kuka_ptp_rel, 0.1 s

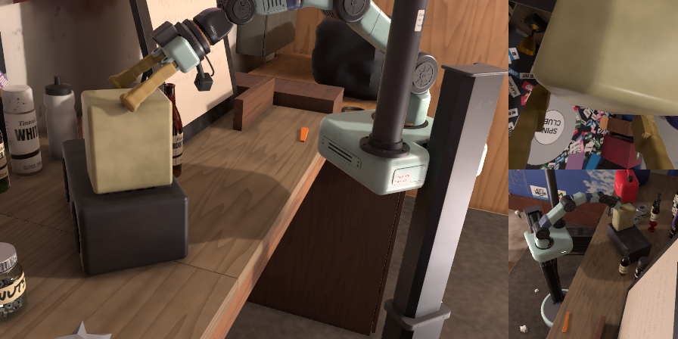R joints -87 45 57 2 22 -2, 84 569 295, 3 81 -58, -100 3 0, 90. Torso joints 976. Camera -681 726 517, 81 -42 -42, -43 -90 7

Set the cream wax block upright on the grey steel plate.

PTP_REL {A1 0.04, A2 0.58, A3 -0.96, A4 0.06, A5 0.46, A6 -0.07}
GRIP(100.0)
